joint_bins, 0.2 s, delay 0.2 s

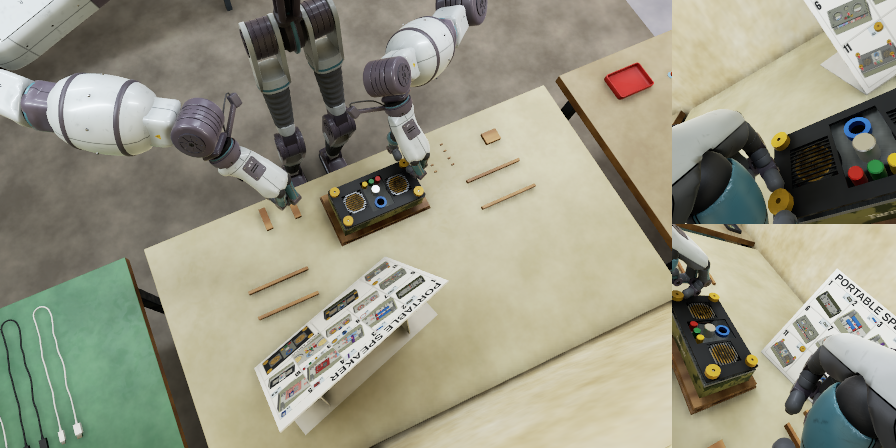R joints 43 79 -54 139 54 -54 31, 439 -237 193, -1 0 -100, 83 55 0, 15, tips 24 34 133, 26 83 135, 9 55 92. L joints 19 31 -44 134 -4 -102 63, 453 102 75, 2 2 -100, -97 -25 -2, 11, tips 26 -36 132, 26 -79 135, 9 -55 90. Torso joints 568. Base. Camera 861 -262 1185, -29 12 -95, 41 91 -1

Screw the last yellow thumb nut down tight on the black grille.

128 128 128 128 128 128 128 31 128 128 128 128 128 128 128 128 128 128 128 128 128 128 128 128 0 125 127 128 131 129 128 128 128 128 128 128 128 128
